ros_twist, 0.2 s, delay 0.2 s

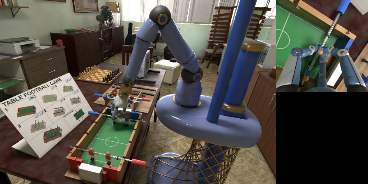R 456 145 71, 34 7 -94, 3 -100 -6, 9, tips 0 -20 146, 6 6 142, -7 6 143. Base. Camera 131 840 620, 23 -86 -45, -96 -27 3

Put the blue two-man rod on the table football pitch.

twist: {linear: {x: 0.000, y: 0.000, z: 0.000}, angular: {x: 0.00, y: 0.00, z: 0.00}}
gripper: {position: 0.015}
thumb: {thumb_x: 0.000, thumb_y: -0.015, thumb_z: -0.001}
index: {index_x: 0.015, index_y: 0.007, index_z: 0.002}
middle: {middle_x: -0.010, middle_y: 0.006, middle_z: 0.000}
cmd_vel: {linear: {x: 0.000, y: 0.000}, angular: {z: 0.00}}
